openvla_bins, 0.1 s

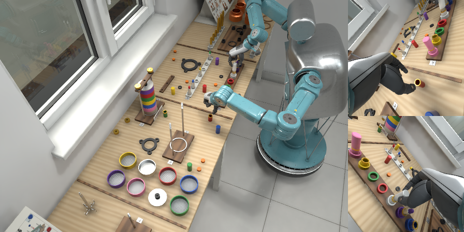R 347 -292 1624, 6 65 76, -98 -10 16, 8, tips 15 30 124, 15 61 125, 7 45 63. L 186 -37 1440, 5 64 76, 50 65 -58, 24, tips 15 -20 124, 15 -74 125, 6 -43 74. Base. Camera 1177, -5 -64 -76

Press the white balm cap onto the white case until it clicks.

128 131 131 128 128 128 0 127 126 129 128 131 129 128 128 128 128 128 128 128 128 128 64 128 128 128 128 128 128 128 128 128 128 128 128
